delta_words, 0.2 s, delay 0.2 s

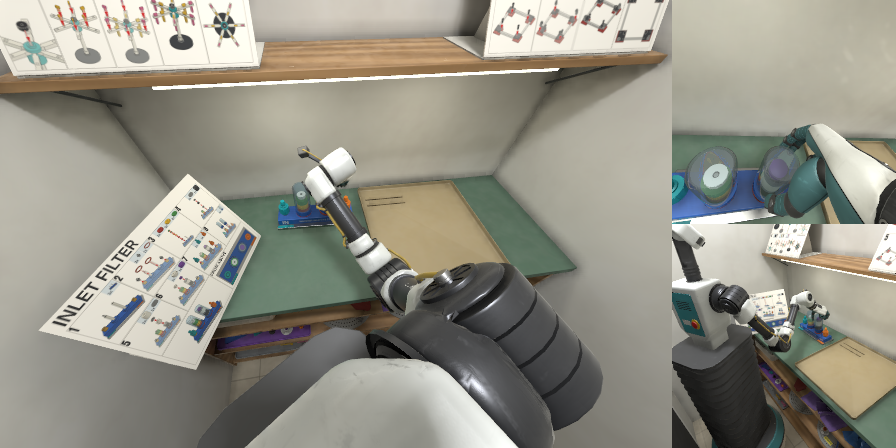R -25 518 580, -29 95 10, 34 0 94, 65, tips 14 6 124, 24 87 126, 7 87 125, -10 41 59, -22 40 54. Base. Head -38 50. Camera 669, 1 77 63, 100 -1 0

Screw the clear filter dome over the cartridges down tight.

R left 1 up 1 ccw 1 tipright 1 close 1t500500500i500501500m499500500r500499505l500500503 B500500500
